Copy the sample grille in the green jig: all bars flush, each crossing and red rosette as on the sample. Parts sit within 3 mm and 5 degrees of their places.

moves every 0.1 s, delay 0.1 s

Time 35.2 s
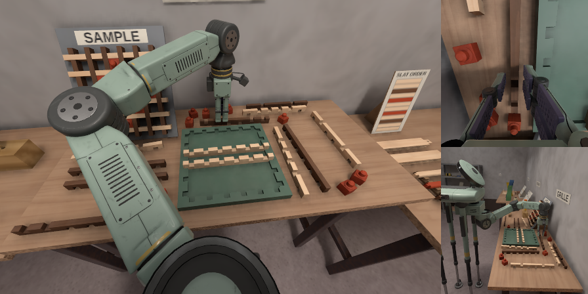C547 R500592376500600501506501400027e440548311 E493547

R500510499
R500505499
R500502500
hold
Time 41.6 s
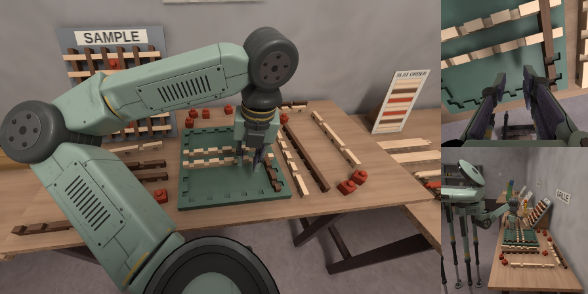C547 R514583314501600501598499480027e428548297 E493547

R438501476499529501500e463505416
R438501476499529501500e472508414
R437501476499529501500e481511412
R439500477500528501500e492512415
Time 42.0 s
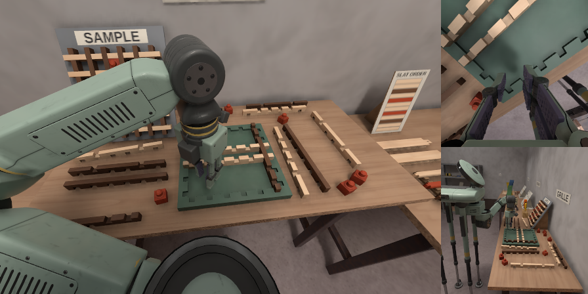C547 R487584304501600501581500441027e412551262 E493547

R437500476500529501500e500514416
R439501476499529501500e508511423
R439501476499529501500e515507429
R440501477500528501500e520504438
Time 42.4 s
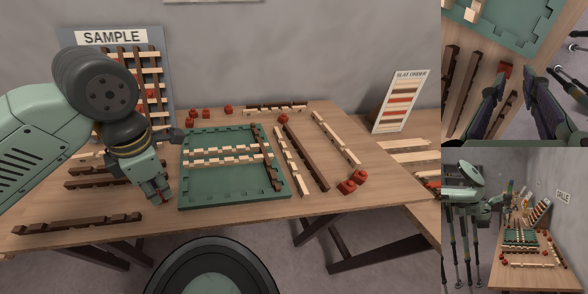C547 R461583294501600500549500413027e411557227 E493547

R447503480500524501500e519504449
R457506483500520501500e517502465
R474509490499512501500e512498477
R489510496500505501500e508496488
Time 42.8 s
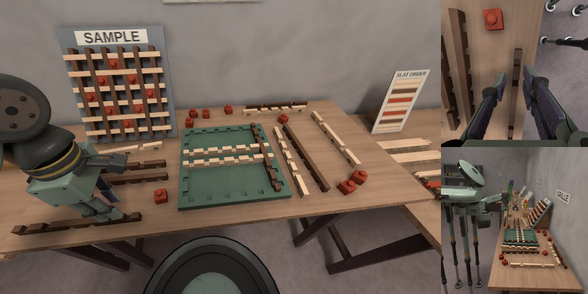C547 R439585286501600501516500401027e418559205 E493547

R497507499
R499503500500500501500
hold
hold
